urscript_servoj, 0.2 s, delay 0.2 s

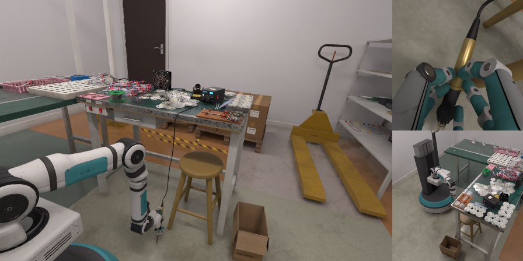R joints 16 88 94 -19 -53 110, 621 -99 102, 78 3 -62, -17 -95 -27, 45, tips 0 -18 147, 17 -10 142, 7 14 153, -33 47 146, -20 -5 147. Torso joints 226. Base. Camera -130 -543 1047, 87 29 -39, 34 -94 6
servoj([0.2867, 1.5400, 1.6324, -0.3238, -0.9298, 1.9143])
rq_move(183)
set_thumb([0.000, -0.018, 0.147])
set_index([0.017, -0.010, 0.142])
set_middle([0.007, 0.014, 0.153])
set_ring([-0.033, 0.047, 0.146])
set_little([-0.020, -0.005, 0.147])
set_torso([0.226])
set_base([0.000, 0.000, 0.0000])

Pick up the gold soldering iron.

servoj([0.3062, 1.5783, 1.5921, -0.4039, -0.9774, 1.9598])
rq_move(207)
set_index([0.018, -0.010, 0.143])
set_middle([0.003, 0.005, 0.150])
set_ring([-0.034, 0.044, 0.146])
set_little([-0.014, 0.004, 0.143])
